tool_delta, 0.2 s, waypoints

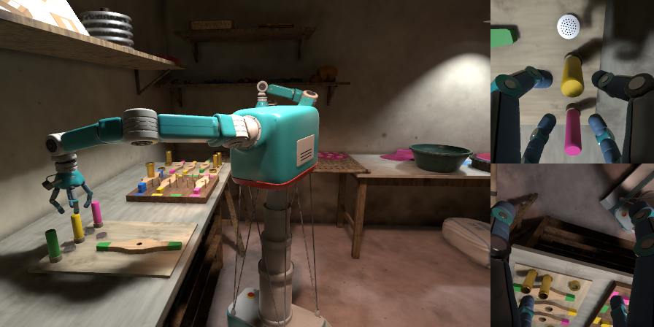R 105 188 1769, 0 100 0, -54 0 -84, 126, tips 0 -73 123, 72 0 123, 0 72 123, -72 0 123. L -569 365 860, 1 100 0, -77 1 -64, 54, tips 0 34 123, 34 0 123, 0 -33 123, -34 0 123. Base. Camera 499, 0 25 97, 100 1 0

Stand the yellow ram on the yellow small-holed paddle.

R500500500 L499500514500500500491t500495499i492500499m500508498r508500499 B500500500
